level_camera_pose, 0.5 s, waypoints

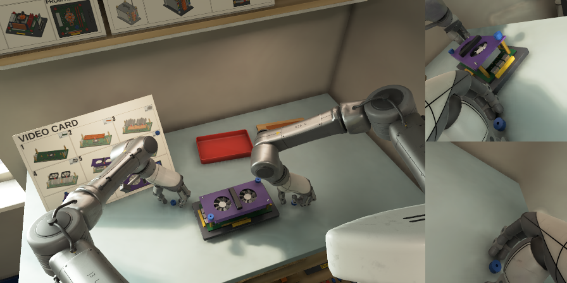R 233 898 602, 0 100 0, 100 0 -6, 40, tips 14 21 134, 25 74 135, 7 79 135, -11 43 70. L -158 898 606, 0 100 0, -100 0 6, 36, tips 14 -24 134, 26 -78 136, 7 -76 135, -11 -43 70. Base. Camera 1734, -2 72 70, 100 3 0
R558725400500600500600500494040t500500500i500500500m500500500r500500500 L461724402500600500400500506036t500500500i500500500m500500500r500500500 B500500500

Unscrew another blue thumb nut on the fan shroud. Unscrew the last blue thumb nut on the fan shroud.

R558717401500600500600500494025t501504501i500502500m500498500r500500502 L461717401500600500400500506032t500498500i500503500m500501500r500500501
